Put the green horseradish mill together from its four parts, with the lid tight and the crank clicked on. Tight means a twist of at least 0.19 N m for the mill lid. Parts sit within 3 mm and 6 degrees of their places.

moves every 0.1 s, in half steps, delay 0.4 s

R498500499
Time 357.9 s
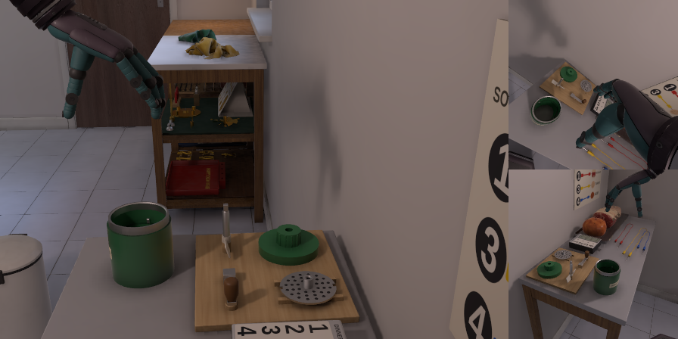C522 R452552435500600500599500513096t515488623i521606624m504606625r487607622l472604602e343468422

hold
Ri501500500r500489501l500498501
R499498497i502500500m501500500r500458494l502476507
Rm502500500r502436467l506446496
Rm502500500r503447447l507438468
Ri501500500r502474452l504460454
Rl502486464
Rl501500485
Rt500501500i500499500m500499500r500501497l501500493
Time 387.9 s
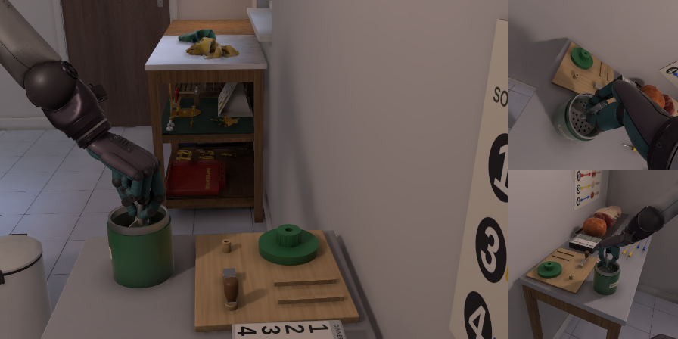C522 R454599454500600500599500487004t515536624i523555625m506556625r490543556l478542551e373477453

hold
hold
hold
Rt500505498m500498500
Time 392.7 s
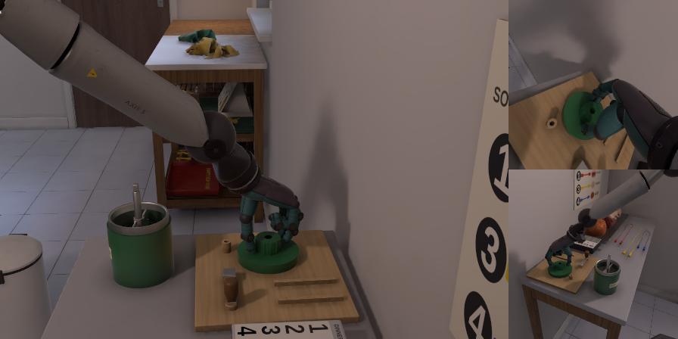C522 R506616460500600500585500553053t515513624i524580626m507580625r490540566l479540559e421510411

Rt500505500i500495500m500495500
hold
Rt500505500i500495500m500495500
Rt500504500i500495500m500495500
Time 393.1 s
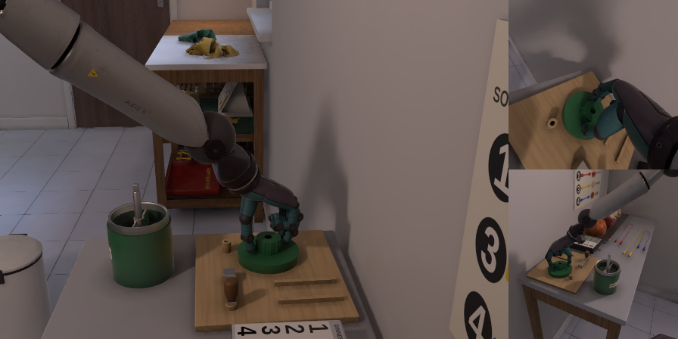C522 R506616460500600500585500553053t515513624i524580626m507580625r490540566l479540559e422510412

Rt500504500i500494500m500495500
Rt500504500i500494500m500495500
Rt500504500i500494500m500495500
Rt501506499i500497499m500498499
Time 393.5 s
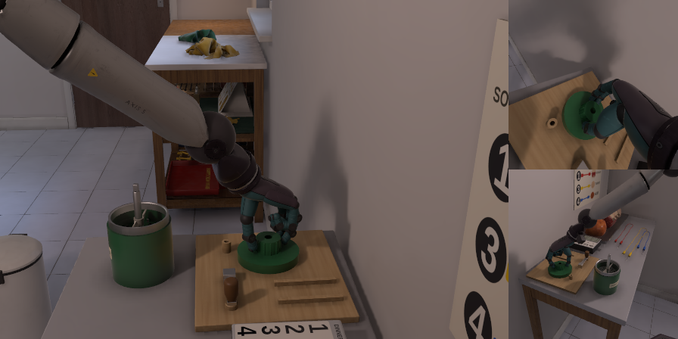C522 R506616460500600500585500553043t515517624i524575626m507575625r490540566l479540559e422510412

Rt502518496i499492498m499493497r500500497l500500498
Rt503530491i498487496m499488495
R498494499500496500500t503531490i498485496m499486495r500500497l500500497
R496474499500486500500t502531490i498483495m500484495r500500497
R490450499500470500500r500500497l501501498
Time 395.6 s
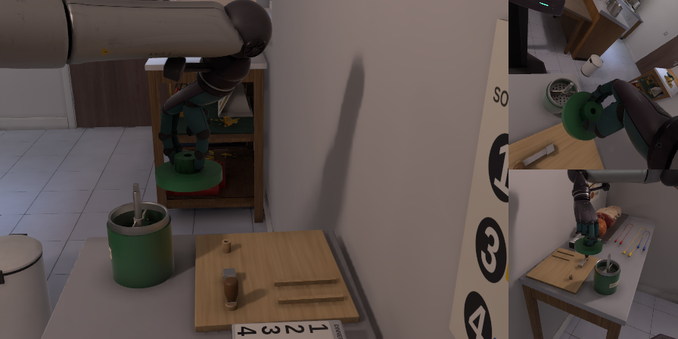C522 R472576456501600501420501560034t515522624i524570625m506571625r490542556l478542551e422519394

R478544496499472502500
R492524499
hold
hold
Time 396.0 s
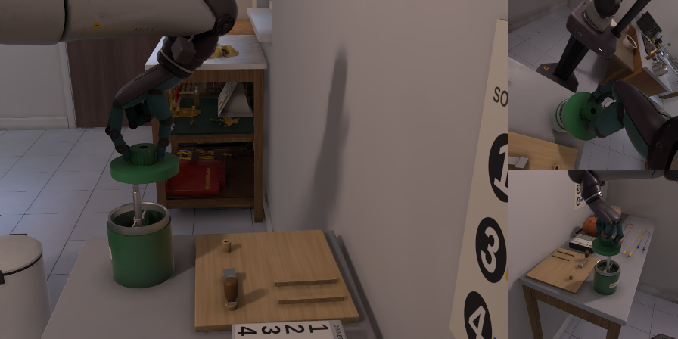C522 R456574454501600501400501497034t515522624i524570625m506571625r490542556l478542551e420513398

hold
hold
R496500499
R496504499
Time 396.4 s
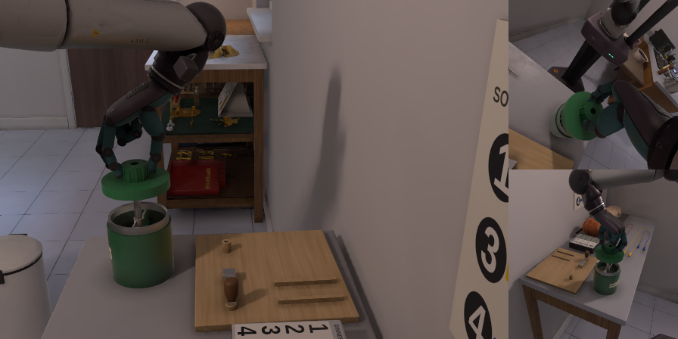C522 R453580454500600500401500485034t515522624i524570625m506571625r490542556l478542551e421514398

R496508499
R496512499
R498512499
R498512499
R498512499
R498512499
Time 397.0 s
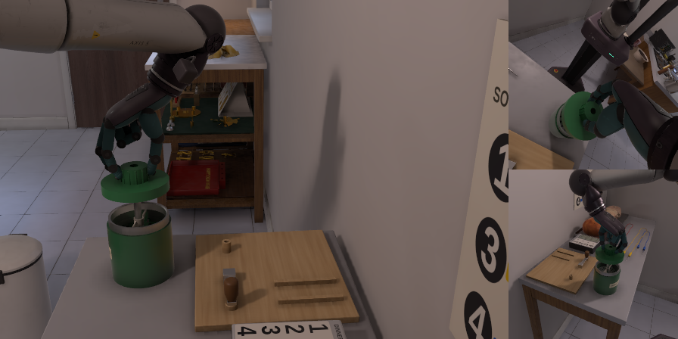C522 R453581454500600500401500485034t515522624i524570625m506571625r490542556l478542551e421515398

R498512499
R498512499
R496512499
R497512497
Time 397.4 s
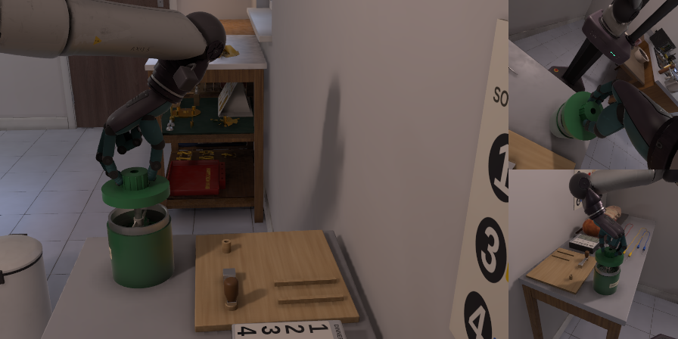C522 R453584454500600500401500485034t515522624i524570625m506571625r490542556l478542551e422516398

R499512497
R499512497
R498512499
R498512499
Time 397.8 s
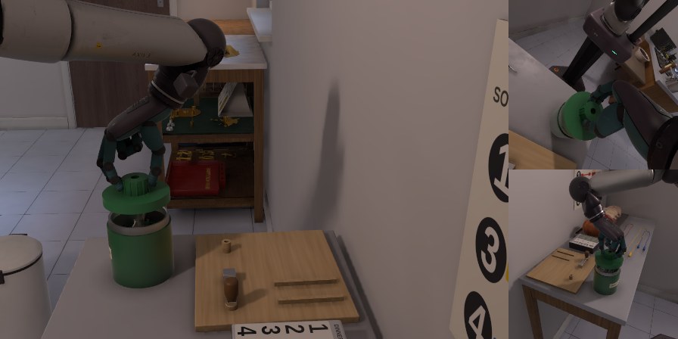C522 R453586454500600500401500485034t515522624i524570625m506571625r490542556l478542551e422517398

R498512499
R498510499
R498510499
R498512499
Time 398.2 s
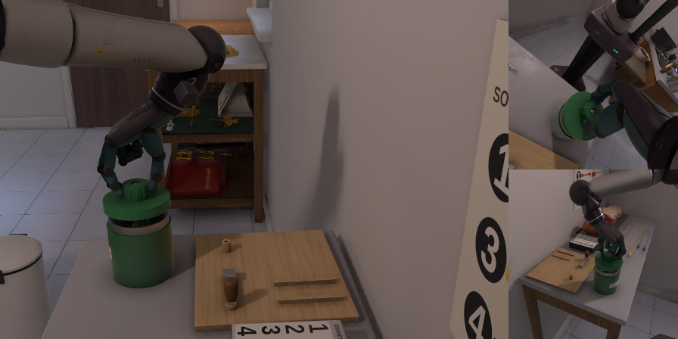C522 R453589454500600500401500485034t515522624i524570625m506571625r490542556l478542551e423518398

R498512499
R498512499
R498512499
R496510499
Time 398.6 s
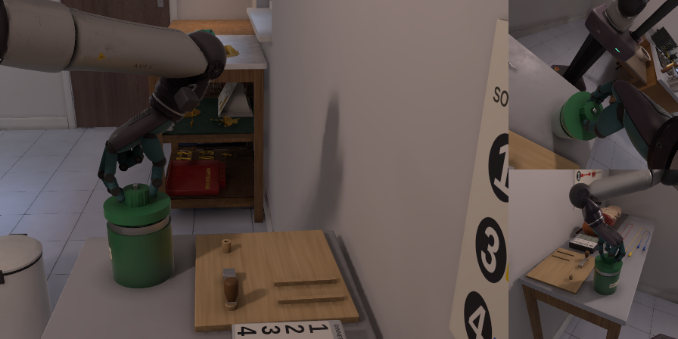C522 R453591454500600500401500485034t515522624i524570625m506571625r490542556l478542551e423519398

R498498499
hold
R498498499
hold
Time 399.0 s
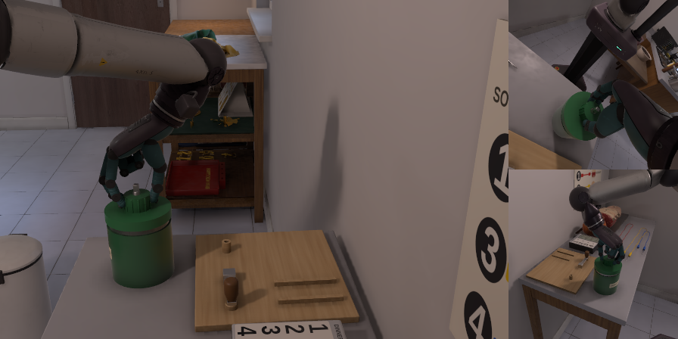C522 R453593454500600500401500485033t515522624i524569625m506570625r490542556l478542551e424520398

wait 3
R498500499500528500500
R497500501500570500500
R497500501500608500500
R498500499500626500500
R498500499500630500500
R498500499502630501500e427456423
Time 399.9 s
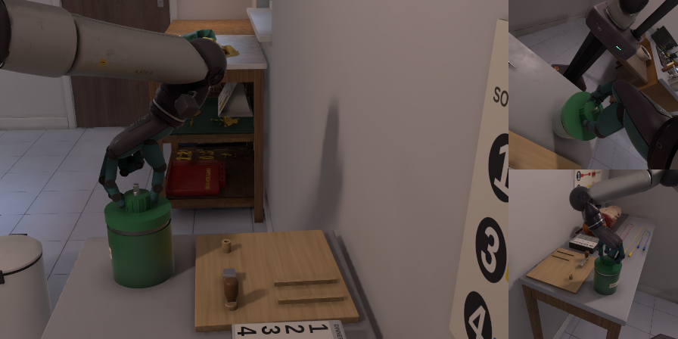C522 R453593454500600500401500489033t515521624i524569625m506570625r490542556l478542551e423520398

R498500499502630501500
R498500499503630499500
R498500499501630498500
R500500500501630498500
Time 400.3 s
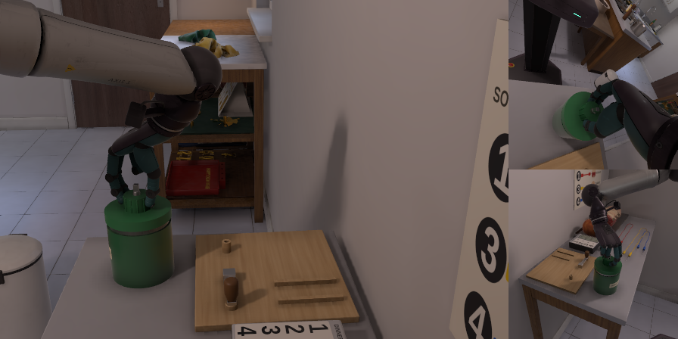C522 R453593454500600499417501556033t514521624i524569625m506570625r490542556l478542551e416515386

R500500500500630500500
R498500499500628500500
R498502499500618500500
R498502499499602497500
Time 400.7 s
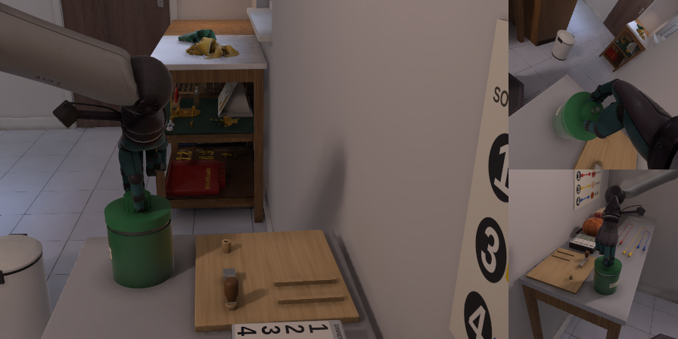C522 R453593454500600500483500599033t514521624i524569625m506570625r490542556l478542551e401503377

R499502497499586497500
R499500497499566497500t505531490r500501500
R499500497498550499500
R497500497500540500500
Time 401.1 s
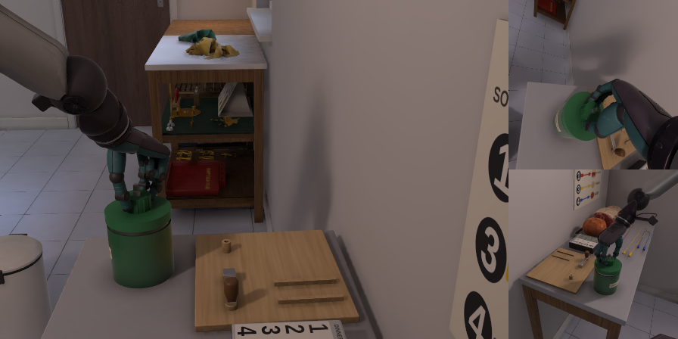C522 R453594454499600500558501582033t513522624i524569625m506571625r490542556l478542551e387485389

R496500499500536500500
R496502499498534499500
R496502499498534499500
R497500497498534499500
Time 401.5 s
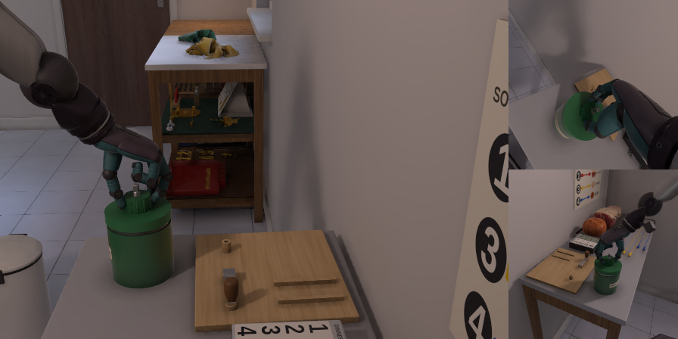C522 R453594454500600500588500548033t514522624i524569625m506570625r490543556l478542551e380475412

R497500497500532500500
R497502497500532500500
R497502497499536502500
R497502497497540501500e466524613
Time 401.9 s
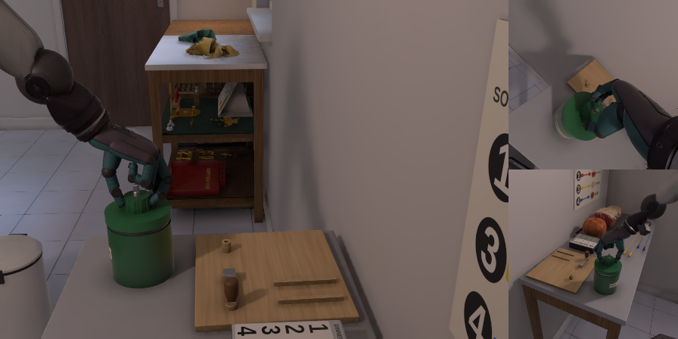C522 R454594454500600500596500527033t514522624i524569625m506571625r490543556l478542551e376473428

R497502497497542501500
R497502497498548499500
R497502497498564499500
R497502497498580499500
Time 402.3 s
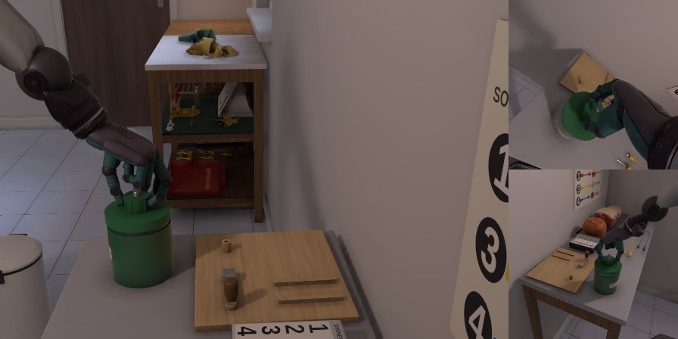C522 R454594454500600501600500506033t515522624i524569625m506570625r490543556l478542551e371474444

R497500497497600501500e447634679
R497500497498616499500
R497500497498626499500
R497500497498630499500
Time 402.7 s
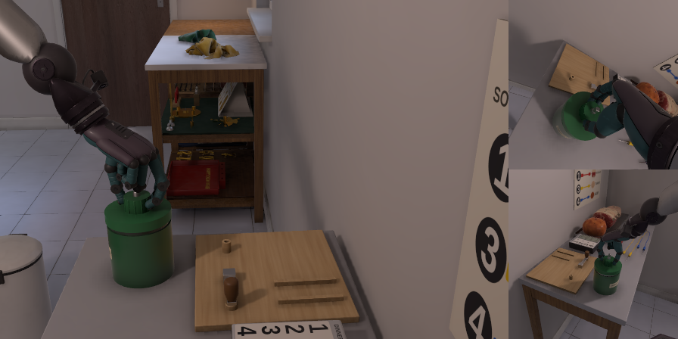C522 R454594454500600501597500476033t515522624i524569625m506570625r490543556l478542551e363481465

R497500497500630500500
R497500497499630502500
R496500499499630502500
R496500499501630503500
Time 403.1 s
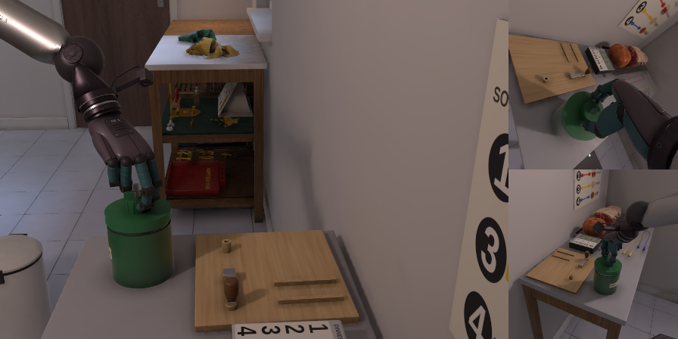C522 R454594454500600500561500421033t515522624i524569625m506570625r490543556l478542551e356506494

R496500499502632501500
R496502499502632501500
R496502499502630501500e608488434
R496500499502630501500e594468425
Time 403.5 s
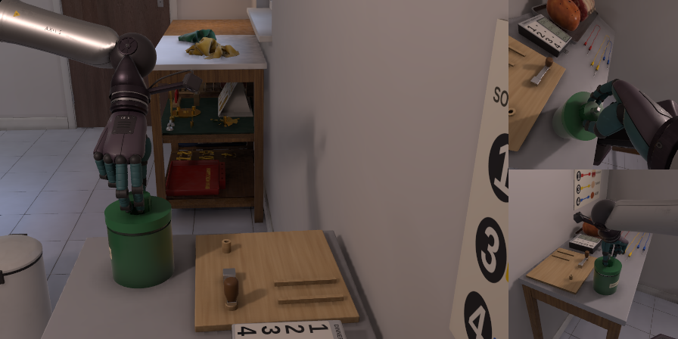C522 R453594454501600500486500401033t515522624i524569625m506570625r490543556l478542551e370524501

R496500499502630501500
R496500499502624501500e562466433
R498500499502586501500
hold
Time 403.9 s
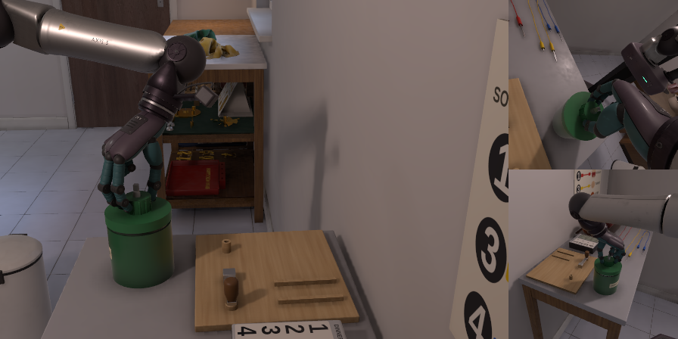C522 R453594454501600499419500442033t515522624i524569625m506570625r490543556l478542551e390528494

R496500499502512501500
hold
hold
R499498497500500500500
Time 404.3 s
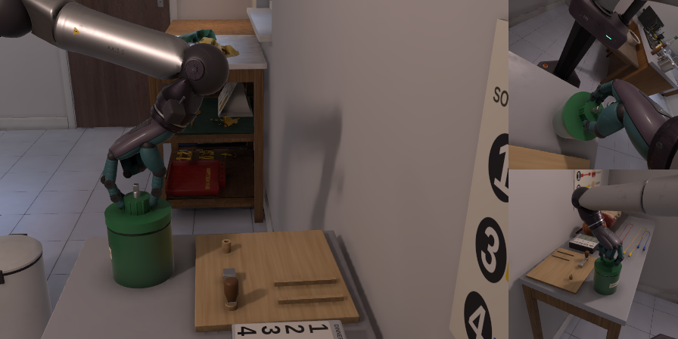C522 R453594454500600499401500511033t515522624i524569625m506570625r490543556l478542551e401522483

hold
hold
hold
Rt503527492i497485496m500487495
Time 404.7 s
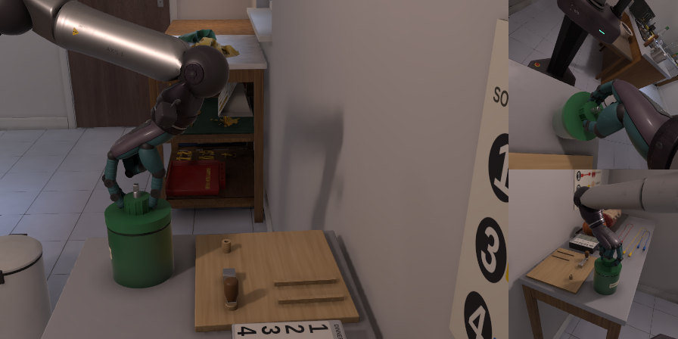C522 R453594454500600500401500516033t515521624i524569625m506570625r490543556l478542551e402521482

Rt501512498i499494499m500494499
Rt500499500i500501500m500501500
Rt500497500i501503500m500503500
Rt500496500i500505500m500504500
Rt500492500i500509500m500509500r500498503l501499503
Rt500494500m500506500r500497504l500499503
Rt500497500i500504500r500498507l501498506
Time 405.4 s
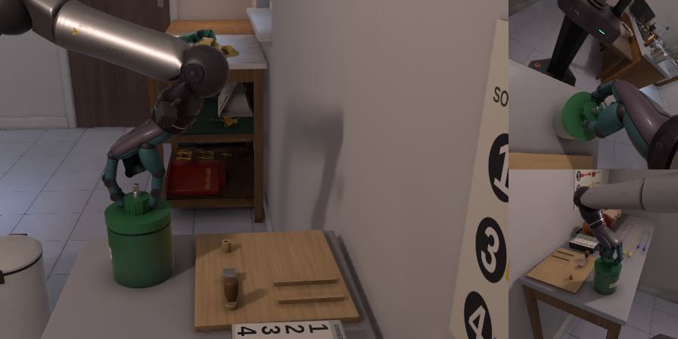C522 R453594454500600500401500516035t515520624i524570626m506571625r490543556l478542551e402521482

R497500497500498500500l500499504
R497500497501464498500t500501500r500499503l500500503
R496500499501422498500r500500502l500500502
R497500501500388500500r500500502
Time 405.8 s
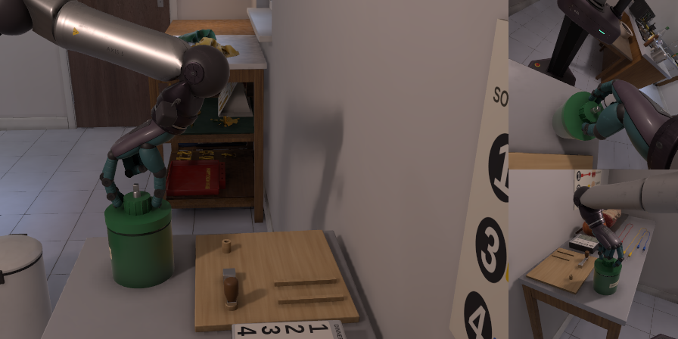C522 R453594454500600500401500516050t515514624i524578626m506579625r490541558l478541553e402521482

R498498499500376500500r500500502e436496548
R499498497500372500500r500500502l501500501
R499498496500370500500
R499498497497370501500
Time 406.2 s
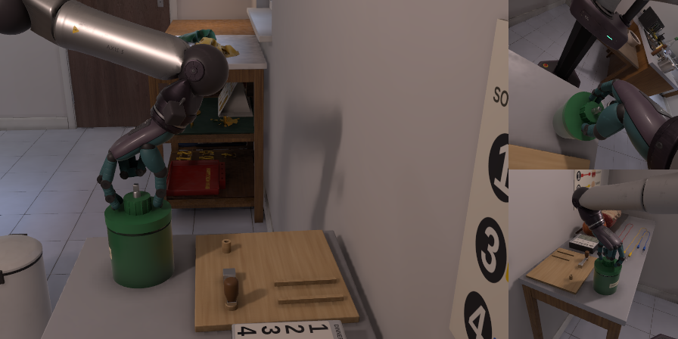C522 R453595454501600500400501497051t515514624i524579625m506579625r490540563l478540557e400521484

R499498497498370499500l500499501
R499496497498370499500
R499496497498370499500
R499498497498372499500
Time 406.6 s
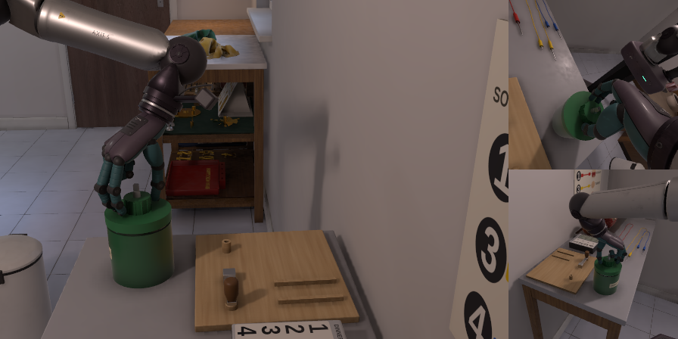C522 R453595454500600501431501428051t515514624i524579625m506579625r490540566l479540559e387518491

R498500499498372499500
R498500499501372498500
R498498499501372498500
R496500499501380498500
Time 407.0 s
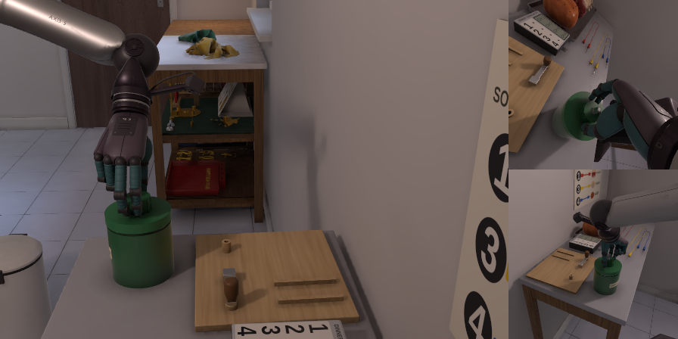C522 R453594454500600501503501400051t515514624i524579625m506579625r490540566l478539560e369508493

R496500499501394498500
R498500499501406498500
R498496499501426498500
R498494499501446498500
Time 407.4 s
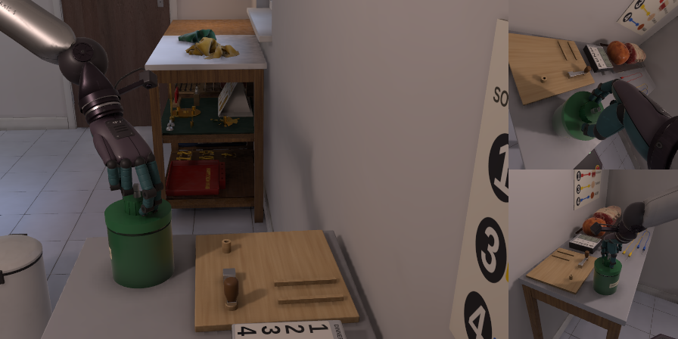C522 R454595454499600500573501432051t515514624i524579625m506579625r490540566l478539560e360492481

R498496499503460499500
R498498499503466499500
R499498497502468501500
R499498497500466500500
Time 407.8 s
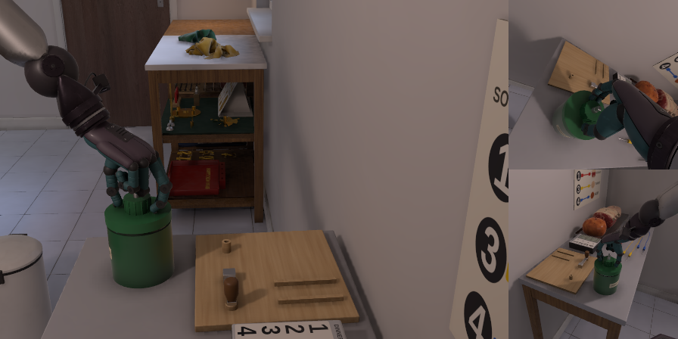C522 R453595454499600499599501485051t515514624i524579625m506579625r490540566l478539560e367478458

R499496497500466500500
R499498497503466499500
R498498499503466499500
R498498499502466501500
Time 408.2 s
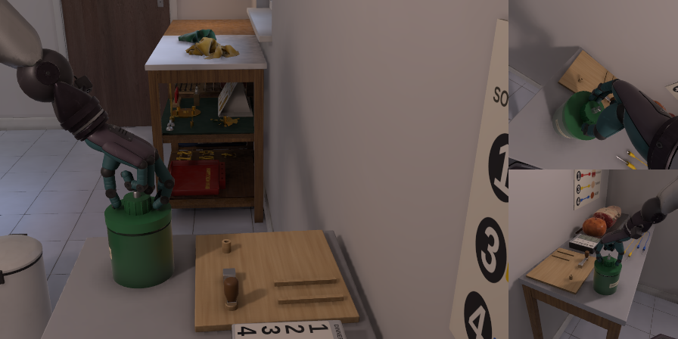C522 R453595454500600499600500509051t515514624i524579625m506579625r490540566l478539560e372474443

R498498499500466500500
R499498497502468501500
R498498499502468501500e521520406
R498498499502466501500
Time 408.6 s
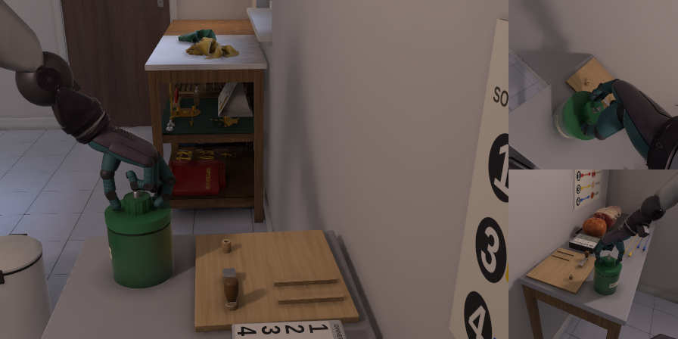C522 R453595454500600499596500529051t515514624i524579625m506579625r490540566l478539560e377473427

R498498499502462501500e521532406
R498500499502442501500
R497498501502420501500
R498496499503400499500
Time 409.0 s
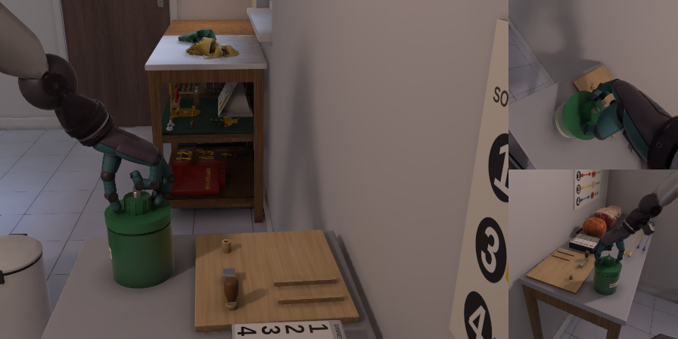C522 R453595454500600499587501548051t515514624i524579625m506579625r490540566l478539560e381476410

R499494497503386499500
R499496497503376499500
R499498497503372499500
R498500499500372500500
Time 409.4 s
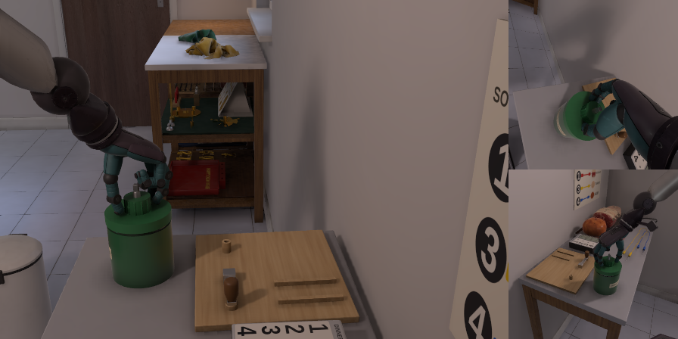C522 R453595454499600499567502575050t515514624i524579625m506579625r490540566l478539560e387485389

R497500501500372500500
R495502502499370502500
R495502502499370502500
R495502502497370501500
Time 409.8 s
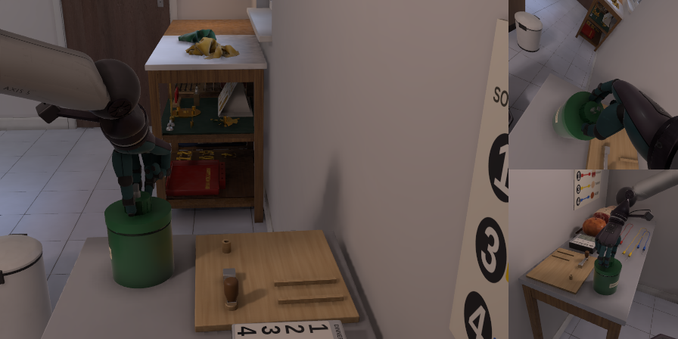C522 R453594454500600500500500600050t515514624i524579625m506579625r490540566l478539560e399513367

R497500503498370499500
R497500501496370499500
R497500501496370499500e538468609
R497498501496394501500e520454592
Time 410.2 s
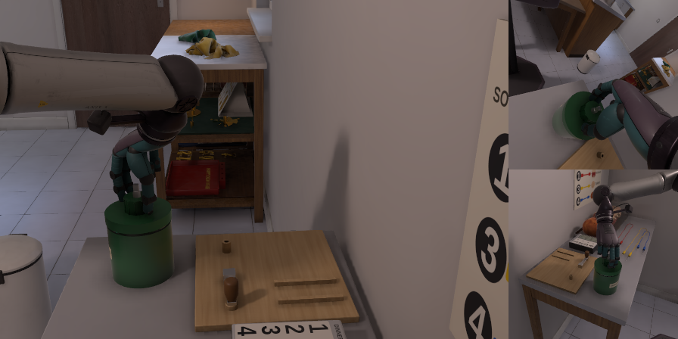C522 R453594454500600501429499570050t515514624i524579625m506579625r490540566l478539560e415527374

R497496503496436501500
hold
hold
hold
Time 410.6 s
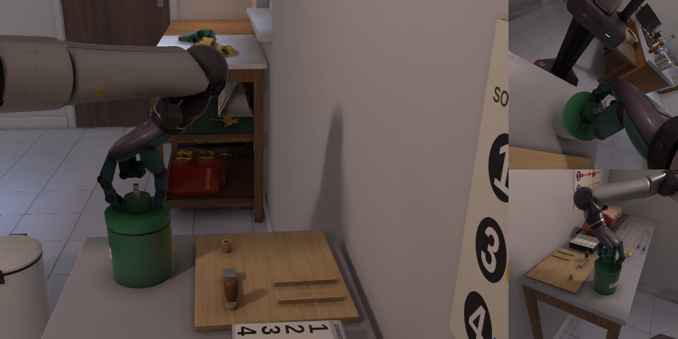C522 R453595453500600502400500499050t515514624i524579625m506579625r490540566l478539560e425529391

Rt500505500i499495500m500495500
hold
Rt500505500i500495500m500495500
Rt500504500i500495500m500495500
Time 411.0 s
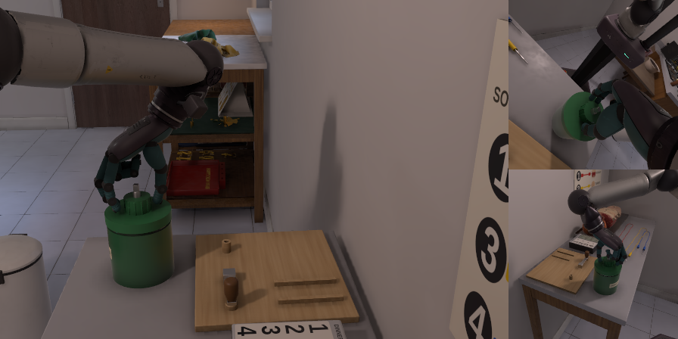C522 R453594454500600500404500471050t515514624i524579625m506579625r490540566l478539560e426524398

Rt500504500i500495500m500495500
Rt500499500i500495500m500495500
Rt501500500i500499500m501500500
Rt501512498i499494499m500495499r500500499l501500499
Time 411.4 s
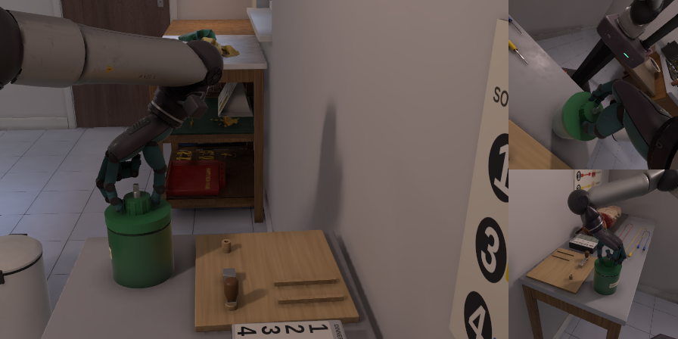C522 R453594454500600500404500471042t515518624i523574626m506575625r490540566l478539560e426524399

Rt502525494i499489497m500490496r500500497l501500497
Rt503533490i498485495m499486494
R498498499500508500500r500500497
R498498499500546500500t503532490i498484496m499485495r500500497l501501497
R498498499501588498500i498484496
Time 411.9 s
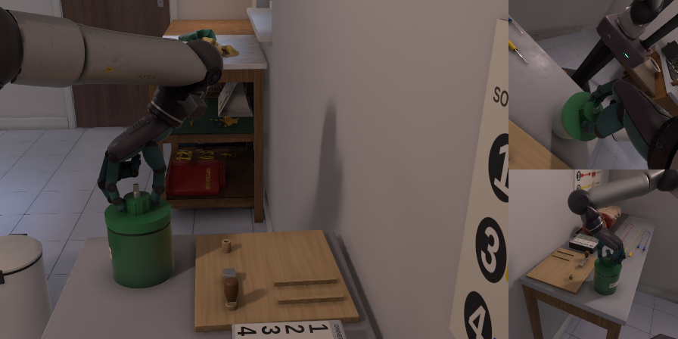C522 R453594454500600500404500471036t515520624i524570626m506571625r490540566l479539559e426524399

R496498499501618498500r500500497
R496498499502628501500r500501497l500500498
R498498499502630501500e442474413
R498498499502630501500r500501497l500500498
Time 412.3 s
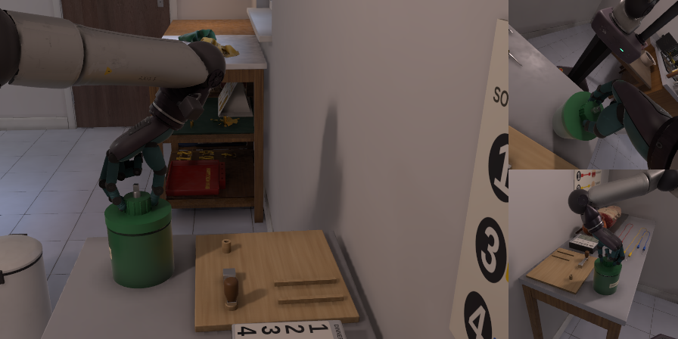C522 R453595454500600499401500486033t515522624i524570625m505570625r490540562l479539555e425524398

R498498499501632498500
R498498499501632498500
R498500499501632498500r500501499l500501499
R498500499503630499500
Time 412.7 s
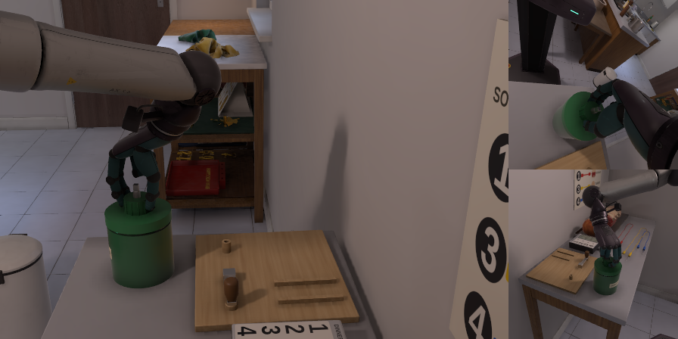C522 R453595454500600499420500559033t514521624i524569625m505570625r490541559l479540553e418520384

R498500499501630498500
R498500499501628498500r499501499l500501499
R498500499500620500500
R496500499501610498500
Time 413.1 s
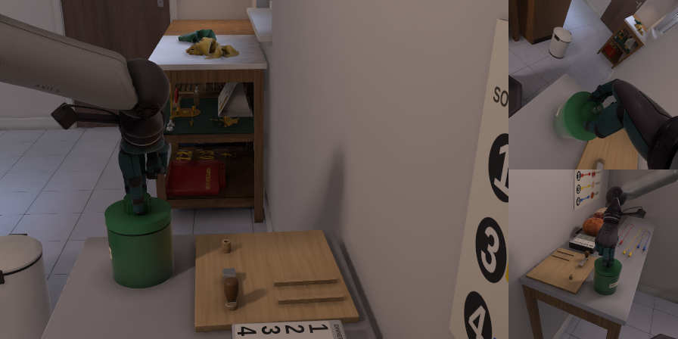C522 R453595454500600499488501599033t514521624i524569625m505570625r490541557l479540552e403508374

R496500499499588497500
R497500497499568497500
R497500497498554499500
R497500497498548499500
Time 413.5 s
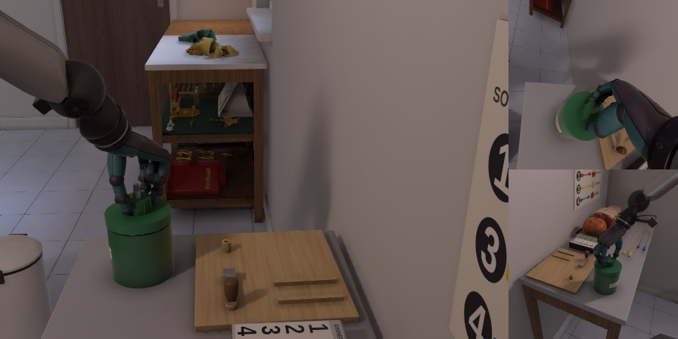C522 R453595454499600500560501580033t514521624i524569625m505570625r490542556l478542551e389488385

R496500499498542499500
R496500499498536499500
R497500497498534499500
R497500497498534499500
